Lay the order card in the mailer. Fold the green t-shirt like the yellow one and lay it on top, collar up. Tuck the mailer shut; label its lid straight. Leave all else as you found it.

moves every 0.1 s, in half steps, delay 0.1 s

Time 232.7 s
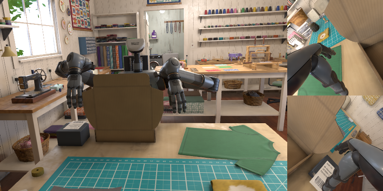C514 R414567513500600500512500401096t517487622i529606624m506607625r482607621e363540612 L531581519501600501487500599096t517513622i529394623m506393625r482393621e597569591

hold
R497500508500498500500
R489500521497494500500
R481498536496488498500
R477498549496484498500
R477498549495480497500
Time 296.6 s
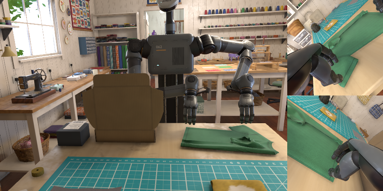C514 R555605527496599487471487405027t517525623i525568624m506569624r486568621e479575583 L620605528497599489528512595037t517480624i526427625m506426624r485427621e661519628

R501526510 L502526511
R501514504 L501514504
hold
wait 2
R500502500
R500504500 L500502500
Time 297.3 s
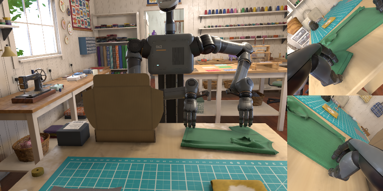C514 R556609529497599488471488405027t517525623i525568624m506569624r486568621e478576585 L621610530497599490528511595037t517480624i526427625m506426624r485427621e660523630

R500506500 L500506500
R500506500 L500506500
R498504501 L500506500
R498504501 L500506500
R500506500 L498506501
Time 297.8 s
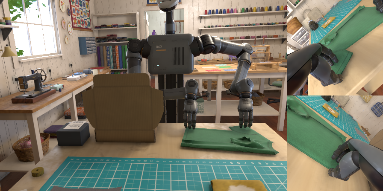C514 R556611529497599488471488405027t517525623i525568624m506569624r486568621e478576585 L621611530497599490528511595037t517480624i526427625m506426624r485427621e660524630

R499506498 Lt500499500
R500506500 L500506500
R499508498 Lt501499500
R500506497
hold
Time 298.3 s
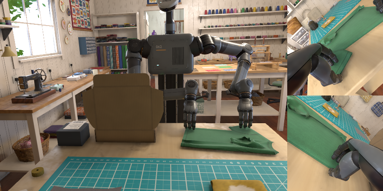C514 R556612530497599488471488405026t517526623i525568624m506569624r486568621e478576585 L621611530497599490529511595036t516479624i526427625m506426624r485427621e660524630

hold
Rt501499500
Rt501499501
Lt502500500
hold
R499506496t501504500i500496500m500495500r500494500 L500504497t501494500i499506500m500504501r500505500
R498506494t500505500 L499504493t501495500
R496506490t500506500i500496500m500495500r501494500 L498504491i499506500m500505500r500506500
R495504488t500506500i500496500m500495500r501494500 L498504489t500495500i499506500m500506500r501506500
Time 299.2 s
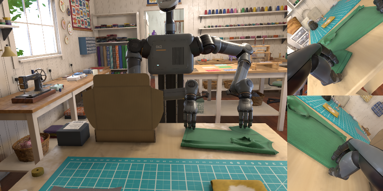C514 R556611529497599488471488405020t516528624i525565624m506564624r486563621e478576585 L621611529497599490529510595029t517477624i525432625m506430625r485431621e660524629

R496504490t500506500i500496500m500495500r501494500 L499502490t500495500i499506500m500506500r500506500
R496504490t500506499i500496500m500495500r501494500 L498502491t500495500i499506500m500505500r501506500
R498502491t500506499i500496500m500495500r501494500 L498502491t500495500i499507500m500506500r501506500
R498502494t501506500i500496500m500495500r501494500 L498502491t500495500i499507500m500506500r501506500
R499502496i500496500m500495500r501494499 L498502494t500494500i499507500m500506500r501506500
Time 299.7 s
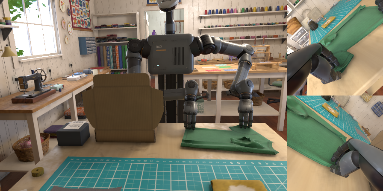C514 R555612527497599488471488405006t516536623i525559624m506557625r487554622e478576584 L620611527497599490528511595015t517471624i525441625m506438625r486440621e661525627

R499504496t500504500i500496500m500495500r501494499 L498502494t500494499i499507499m500506499r501506500
R499506498t500505500i500495500m500495500 L499504493t500494500i499507499m500506500r501506500
Rt500506500i500495500m500494500 Lt500494500i499506499m500506500r501506499
Rt500506500i500495500 Lm500505500r501506499
Rt500504499i499494499m500498499 Lt500493500m500506500
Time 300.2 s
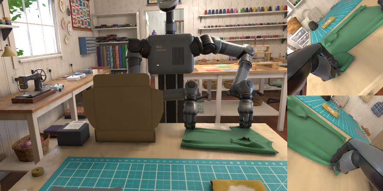C514 R555612526497599488471488405000t517540625i524554625m506552626r487548621e478576584 L620611526497599490528511595000t517465624i524449625m506447625r487450621e661526626

Rt501508498i500496499m500496498 L500506500t500492499
Rt501515495i499492497m500493497 Lm500504499
Rt502522492i499489495m500491496 L502506499t501488497i499507498m500504498
Rt503524491i499488495 Lt502481494i499511496m500506497
Lt503475491i499514494m500508496
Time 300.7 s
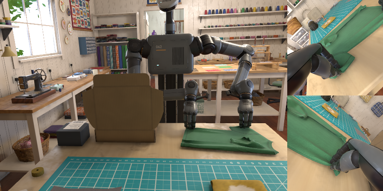C514 R555612526497599488471487405000t516541625i524552625m506551626r487548621e478576584 L620611526497599490528511595000t516464625i524450625m506450626r487453621e661526626

hold
hold
R499504498503500500500 L500498494502500499500
R499500496506500498500 L499488490504500499500t503476491
R496494493509500498500 L495478483507500499500
R495490491509500498500 L493470480509500498500
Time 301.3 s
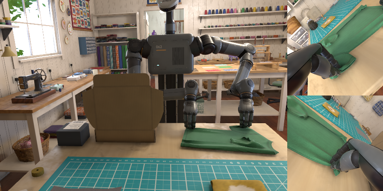C514 R555611526498600491471490405000t516545624i524550624m506552626r487548621e478576584 L620610525497600492528508596000t516463625i524449625m506451626r487453621e662524624

R498488491509498498500t503519492 L493468480509500495500
R498486491510498496500 L493468480510502496500
R498486491510500496500 L493470477509500498500
R496488490509500498500 L492472473509500498500
R496490490509500498500 L490474474509500498500
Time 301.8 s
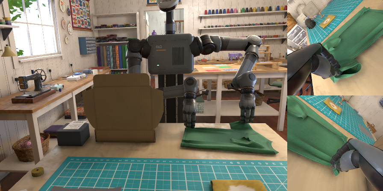C514 R554608524500600500471500404000t516545624i524552625m506552626r487548621e479575583 L618602519500600500529500596000t516463625i524449625m506451626r487453621e665512612

R495490488509500498500 L489474472509500498500
R495490488509500498500 L489476470509500498500
R495490488509500498500 L491480468507500496500
R496492490509500498500 L492482470507500496500
R496494490506500498500 L490484474507500496500
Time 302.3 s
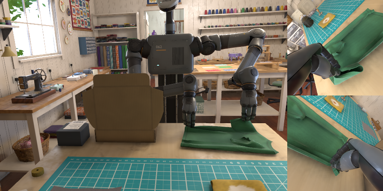C514 R553605521502600508472508404000t516545624i524552625m506552627r487548621e480575582 L616596511503600508529491595000t516463625i524449625m506451626r487453621e664502598

R499496493506500498500 L493488480506500498500
R499496496 L494492487504500499500
R499498498 L498496494
L499498498
hold
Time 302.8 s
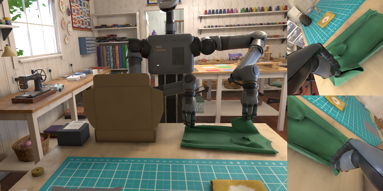C514 R553605520503599511472512405000t516545624i524552625m506552627r487548621e480574581 L614594508504599513529487595000t516463625i524449625m506451626r487453621e664506594

R500500500
hold
L499500498
R499498496503500500500 L498496491503500500500
R496496493506500498500 L495494483504500499500
R496494490507502496500 L491492471506500498500
R497494487509502498500 L487490464509500498500
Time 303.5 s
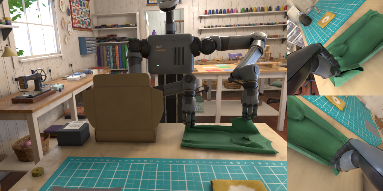C514 R552604519504599513472514405000t516545624i524552625m506552627r487548621e481574580 L614593506504599514529485595000t516463625i524449625m506451626r487453621e663508593

R495494486509500498500e498490483 L485490462509500498500
R495494486510500496500e492486478 L485494462509500498500
R494496484510500496500e492486478 L485496462509500498500
R494498484510500496500e493488480 L487498461509500498500
R495502486510500496500e494488481 L487502461510500496500
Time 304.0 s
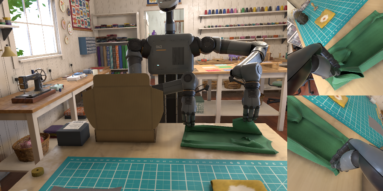C514 R551603515507597522472523407000t516545624i524552625m506552627r487548621e481571576 L611591496506597522528477593000t516463625i524449625m506451626r487453621e661520584

R495502486510500496500e494486481 L487506461510500496500
R495502486510500496500e493486483 L487510461509500495500
R495504486509500498500e493486483 L487512464507500496500
R494506487510500496500e493488483 L487514464509500498500
R494506487510500496500e494486484 L488516465510500496500
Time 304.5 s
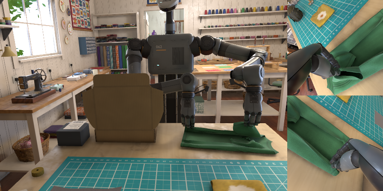C514 R550603512509595530472532409000t516545623i524552625m506552627r487548621e479568571 L608593487509595530527468591000t516463625i524449625m506451626r487453621e654530571

R497508487510500496500e495486483 L489520467510500496500
R497508487510500496500e495486483 L489522467509500495500
R495510488510500496500e497486484 L488526471510500496500
R496510490512500495500e497486484 L489526472510502496500
R496512490512500495500e497486484 L492528475510502496500
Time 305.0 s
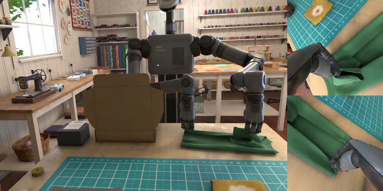C514 R549606509512591540473542413000t515546623i524552625m506551626r487548621e478564566 L605598477512591541526458587000t516463625i524449625m506451626r487453621e644535559

R496510490510500496500e498486486 L493526480509500495500
R498508494509500498500e497486487 L494520484506500498500
R497506497t502497500i500499499m500500498r500504500e495488488 L496514490504500499500
Rt504518492i499488495m500492495r500500501 L500508497
Ri499488495r500499500
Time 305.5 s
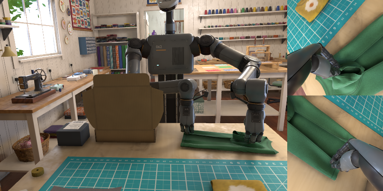C514 R549608507515587548475550417000t515545623i524553625m506551626r487548620e477560562 L603605472514587548526450583000t516463625i524449625m506451626r487453621e635538552

Rt503519493r500498500
hold
Rm500491496
L499500498
hold
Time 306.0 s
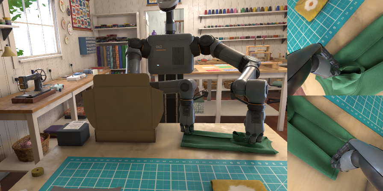C514 R549608507515587548475550417000t515546623i524552625m506551626r487548621e477560562 L603605472514587548526450583000t516463625i524449625m506451626r487453621e635538552

hold
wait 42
R500500497 L500500500
R499500493e495488488 L500502497
R498500491e491482484 L499504496
R496500493e491486487
